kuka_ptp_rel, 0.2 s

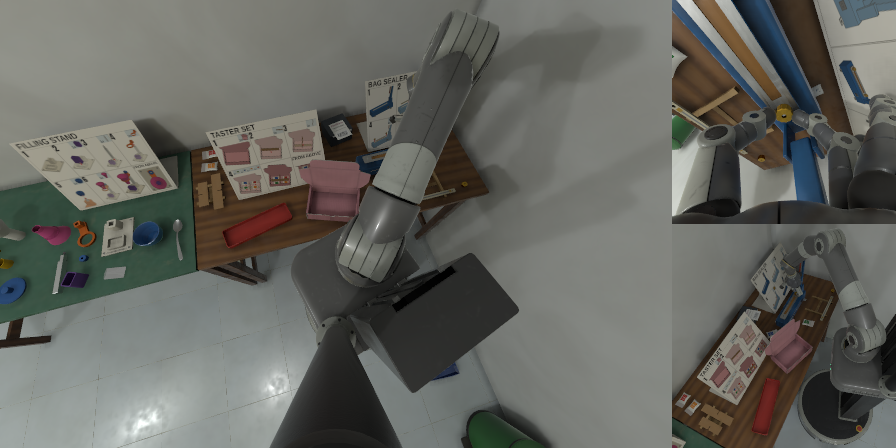R joints 57 55 9 85 -42 50 5, 410 -522 102, -15 -14 -98, 67 -74 0, 20, tips 0 -23 175, 30 112 167, 0 21 177, -30 112 167. Torso joints 889. Camera -12 127 912, 31 -18 -93, -51 -86 0

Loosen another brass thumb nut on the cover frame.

PTP_REL {A1 4.64, A2 -1.78, A3 4.94, A4 5.30, A5 -6.10, A6 -7.06, A7 -15.82}
GRIP(5.3)
SET_index({index_x 0.0, index_y -5.7, index_z 3.4})
SET_middle({middle_x 0.0, middle_y -1.1, middle_z 0.1})
SET_ring({ring_x 0.0, ring_y -6.4, ring_z 3.8})
